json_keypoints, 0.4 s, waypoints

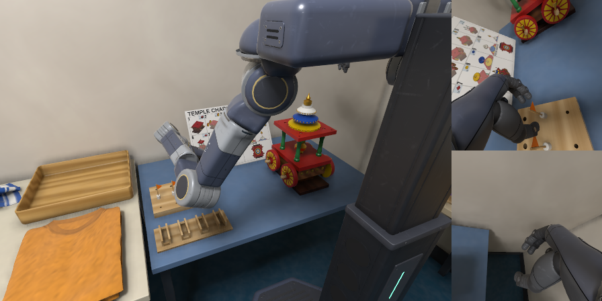R 513 -420 403, -1 0 -100, 87 -50 -1, 42, tips 15 18 124, 23 76 125, 6 75 125, -10 40 66, -21 39 60. L 454 274 60, 0 0 -100, -33 94 0, 43, tips 15 -18 124, 24 -76 125, 6 -76 125, -10 -40 66, -21 -39 60. Base. Camera -343 458 625, 82 -30 -49, -35 -94 -2
{"right": {"points": [513.5, -419.6, 522.5, 485.9, -404.2, 402.7, 539.6, -435.1, 402.4], "thumb": [14.7, 18.4, 124.2], "index": [23.4, 75.6, 125.1], "middle": [6.4, 75.0, 125.1], "ring": [-9.8, 40.4, 66.0], "little": [-21.4, 38.8, 59.7]}, "left": {"points": [454.1, 273.7, 180.1, 444.0, 303.4, 60.0, 465.0, 243.6, 60.2], "thumb": [14.9, -17.6, 123.9], "index": [23.5, -76.0, 125.2], "middle": [6.2, -76.0, 124.7], "ring": [-9.9, -40.2, 66.4], "little": [-21.4, -39.3, 60.2]}, "base": [0.0, 0.0, 0.000]}

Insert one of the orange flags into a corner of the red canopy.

{"right": {"points": [513.6, -419.6, 522.5, 486.0, -404.3, 402.7, 539.5, -435.1, 402.4], "thumb": [14.9, 18.6, 124.2], "ring": [-9.8, 40.3, 65.1], "little": [-21.2, 38.7, 59.7]}, "left": {"points": [454.2, 273.9, 120.2, 444.4, 304.0, 0.2, 465.1, 243.9, 0.2], "thumb": [14.9, -17.3, 123.9], "index": [23.5, -76.2, 125.2], "middle": [6.1, -76.2, 124.8], "ring": [-9.9, -40.2, 66.5], "little": [-21.1, -39.4, 60.2]}, "base": [0.1, 0.1, 0.000]}
